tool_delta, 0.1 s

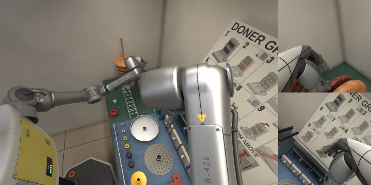R 127 389 233, 0 100 0, 88 0 47, 104, tips 9 -10 133, 25 112 135, 7 113 135, -11 113 131. L 9 665 838, 37 90 22, 10 20 -98, 28, tips 15 -28 134, 25 -73 136, 7 -73 135, -12 -74 131. Base. Camera 899, -3 75 66, 100 4 0

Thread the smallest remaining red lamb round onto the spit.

R500500500500500500500t500500500m500500500r500500500 L502495504484494491499t500500500m500500500 B500500500
